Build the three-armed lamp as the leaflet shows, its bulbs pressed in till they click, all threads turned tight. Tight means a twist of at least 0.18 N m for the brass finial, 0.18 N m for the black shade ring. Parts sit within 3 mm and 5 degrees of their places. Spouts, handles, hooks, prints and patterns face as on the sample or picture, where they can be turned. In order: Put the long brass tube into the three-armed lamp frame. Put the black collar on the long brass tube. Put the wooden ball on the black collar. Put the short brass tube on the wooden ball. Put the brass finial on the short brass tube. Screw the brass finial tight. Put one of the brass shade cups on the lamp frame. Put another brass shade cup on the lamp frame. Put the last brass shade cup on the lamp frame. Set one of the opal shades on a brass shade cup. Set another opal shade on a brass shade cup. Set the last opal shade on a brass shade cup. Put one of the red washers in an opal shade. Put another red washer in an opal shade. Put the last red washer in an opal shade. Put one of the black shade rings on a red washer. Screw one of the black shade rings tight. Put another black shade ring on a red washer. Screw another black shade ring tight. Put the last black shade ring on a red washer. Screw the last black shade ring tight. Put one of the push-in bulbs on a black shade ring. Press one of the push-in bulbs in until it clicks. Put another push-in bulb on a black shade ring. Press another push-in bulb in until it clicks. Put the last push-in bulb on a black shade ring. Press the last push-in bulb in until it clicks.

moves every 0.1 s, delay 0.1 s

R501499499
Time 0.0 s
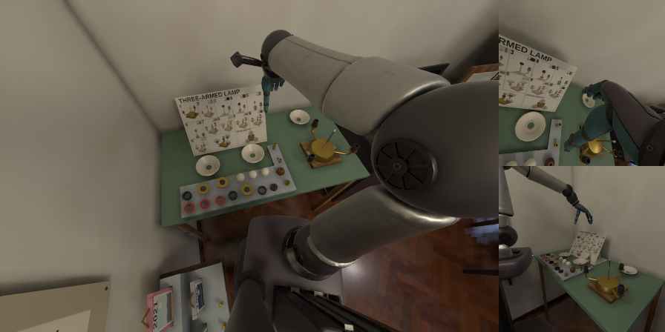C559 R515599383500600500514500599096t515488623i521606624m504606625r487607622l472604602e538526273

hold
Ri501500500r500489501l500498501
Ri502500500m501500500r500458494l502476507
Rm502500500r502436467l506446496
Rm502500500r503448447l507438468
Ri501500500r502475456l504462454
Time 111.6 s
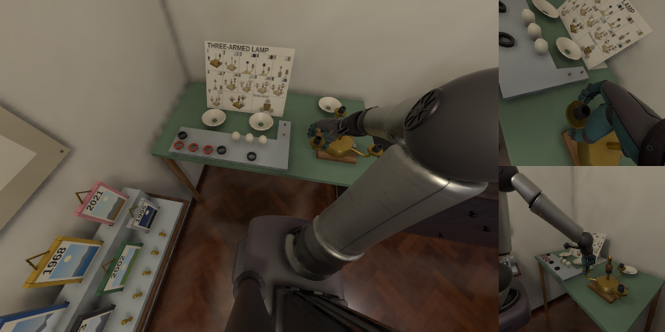C559 R569636363500600500454500589060t515509624i524584625m506584625r491541559l478540554e551528281

R500492499r500500502l500500503
R500480499r500500502l500500502
R504469507500502500500t500489500i500512500m500512500r500500502
R511464521500507500500t500479499i500518500m500522500r500500502
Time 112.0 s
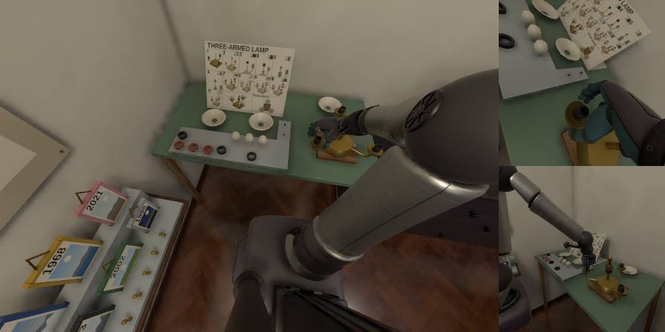C559 R569634363500600500454500589061t515509624i524584625m506584625r490541563l478540557e550528279

R520468537500512500500r500500502l501500501
R526477549500515500500i500511498e504506527
R528486555500516500500
R529492557500516500500i500503499
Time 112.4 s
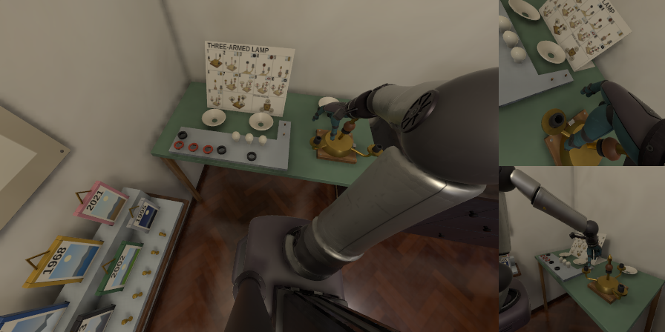C559 R574623373500600500464500593096t515488623i524603625m506606626r490541566l479540559e550528282

R530495558501516500500
R530498558501516499500
R530501558501516499500
R530504558501516500500
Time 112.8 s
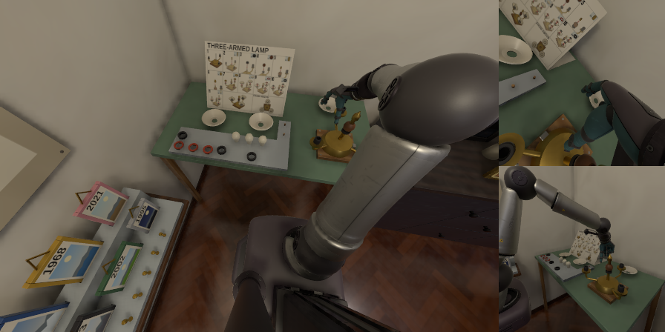C559 R584621393500600500483500598096t515488623i524606624m506606625r490541566l479540559e553534296

R530507557501516500500
R530510557501516500500
R529514556500516499500
R528518555501516499500
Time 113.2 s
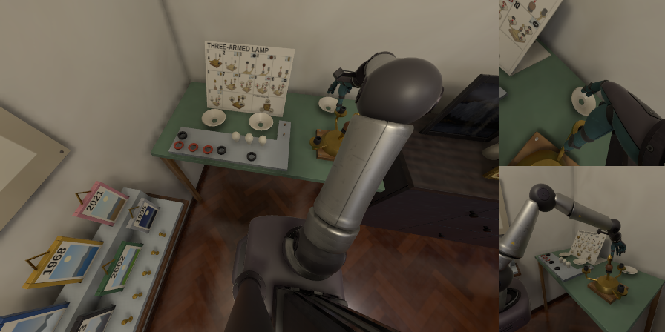C559 R594624413500600500501500600096t515488623i524606624m506606625r490541566l479540559e555544313

R527524553501515499500
R526531550501515500500
R522534541501512500500
R516533530501508500500
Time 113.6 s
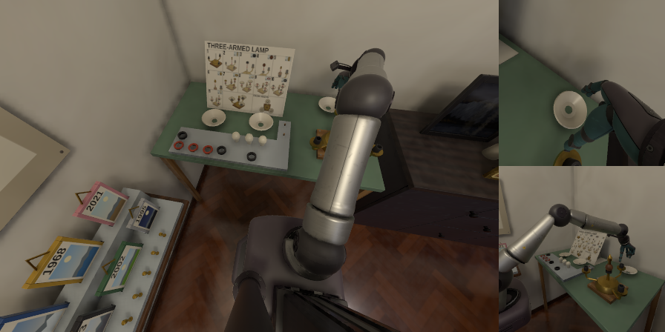C559 R603631432500600500519500598096t515488623i524606624m506606625r490541566l479540559e558561329

R510524518
R506513508
hold
hold
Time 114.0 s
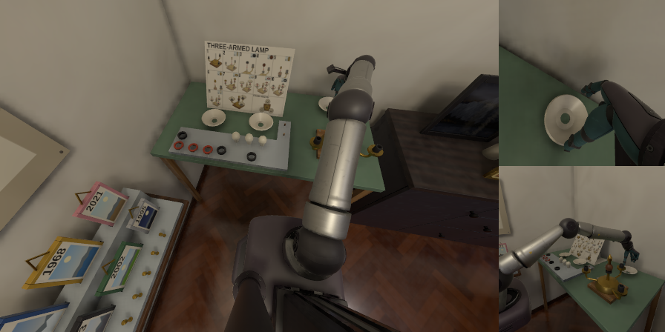C559 R607640440500600500526500597096t515488623i524606624m506606625r490541566l479540559e561573336

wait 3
Rt500499500i500501500
Rt500494498i499507497m500504498r500500504l500499501
Rt497486493i498516491m499512493r499506524l501499515
Rt500480487i497517488m498518488r495540547l497516538
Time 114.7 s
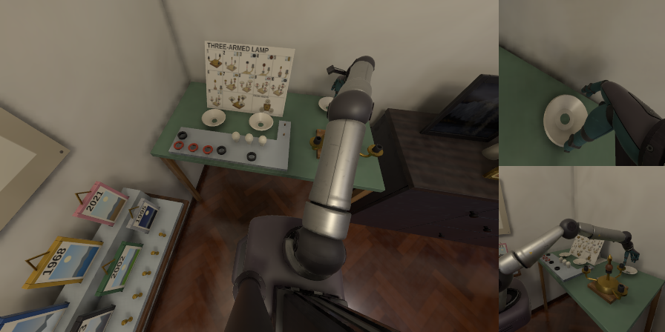C559 R607641440500600500526500597096t515486622i524608623m506607625r490540567l479539559e561573336

Rt502482486i498519486m498519486r494579537l492557541
Ri499514488m498513489r498576517l488583511
Rt500495495i500506493r501553493l493569487
Rr503522490l498535479
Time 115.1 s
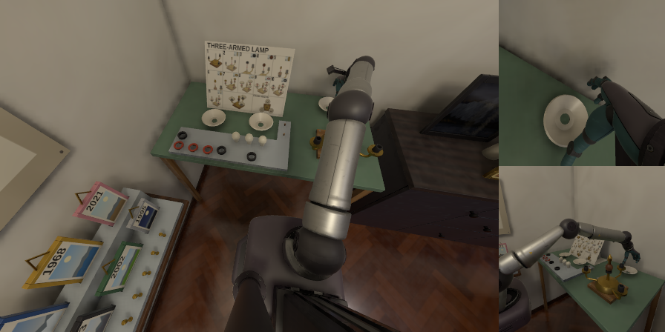C559 R607641440500600500526500597096t516465609i521628610m504628611r484608614l471590605e561573336

Rm500501499r502510494l501509492
R500504499t500505504i500495504m500495504r501497503l502498502
R499514499t500505504m500495504r500496504e497508505
R499522498i500496504m500496504
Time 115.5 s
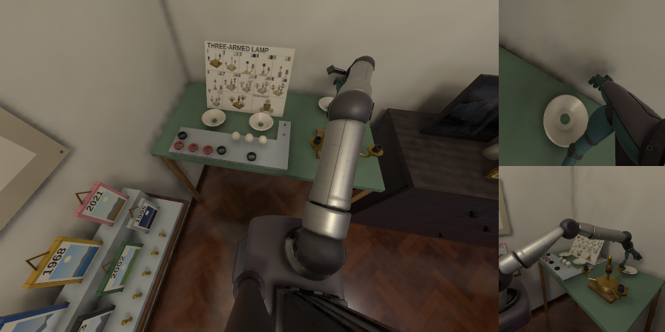C559 R608641440500600500526500597096t515464608i521629608m504629609r488629606l470623586e561573336

R499526498t500503503i500496504m500496504r500496503l501498503
R500524498t500503502i500496503
R500521498t500503502r500498502
R500518499t500500499m500499500
